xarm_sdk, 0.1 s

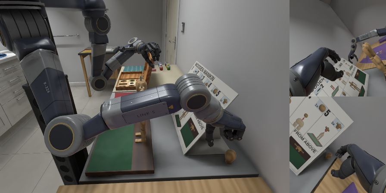R 632 -174 144, 10 6 -99, 87 48 12, 52, tips 15 13 124, 24 80 126, 7 80 125, -10 40 66, -22 39 60. L 375 142 299, 49 -59 -64, -41 49 -77, 35, tips 14 -22 124, 23 -71 125, 6 -72 125, -10 -41 66, -21 -39 60. Base. Camera 485 -583 491, -19 87 -46, 98 20 -3
right.set_servo_cartesian([632.4, -174.1, 143.9, 173.4, -0.1, 119.2])
right.set_gripper_position(460)
right.move_thumb(14.5, 13.0, 124.4)
right.move_index(24.1, 79.8, 125.7)
right.move_middle(6.6, 80.2, 125.0)
right.move_ring(-9.9, 40.4, 65.8)
right.move_little(-21.5, 38.8, 59.8)
left.set_servo_cartesian([375.0, 142.1, 299.1, -129.8, 0.2, -140.2])
left.set_gripper_position(306)
left.move_thumb(14.4, -22.0, 124.3)
left.move_index(23.4, -71.5, 125.3)
left.move_middle(5.9, -71.5, 125.1)
left.move_ring(-9.9, -40.5, 65.9)
left.move_little(-21.1, -39.2, 59.9)
base.move(0.0, 0.0, 0.0)

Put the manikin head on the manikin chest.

right.set_servo_cartesian([661.3, -166.1, 109.0, 172.0, 0.3, 119.2])
right.set_gripper_position(461)
right.move_thumb(14.6, 12.8, 124.4)
right.move_index(24.1, 80.0, 125.7)
right.move_ring(-10.0, 40.5, 65.8)
right.move_little(-21.3, 38.7, 59.8)
left.set_servo_cartesian([374.8, 142.1, 298.7, -129.9, 0.1, -140.3])
left.set_gripper_position(302)
left.move_thumb(14.5, -22.7, 124.3)
left.move_index(23.4, -70.7, 124.9)
left.move_middle(5.9, -71.4, 125.1)
left.move_ring(-10.0, -40.5, 65.6)
left.move_little(-21.7, -39.0, 59.2)
